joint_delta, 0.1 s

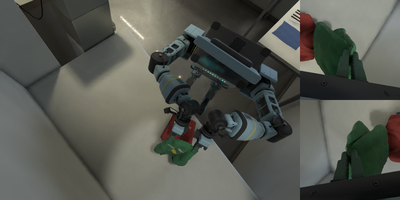R joints 140 11 -86 74 75 -82 -34, 669 -15 288, 56 7 -83, -82 -11 -56, 7. L joints 143 24 -90 88 76 -87 -19, 645 110 287, 56 7 -83, 82 11 56, 6. Torso joints 314. Base. Camera 885 -76 1117, -36 -16 -92, -57 82 8

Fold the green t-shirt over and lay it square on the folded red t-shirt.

R489507490524471517521501 L488510492524470518522499 B500500500
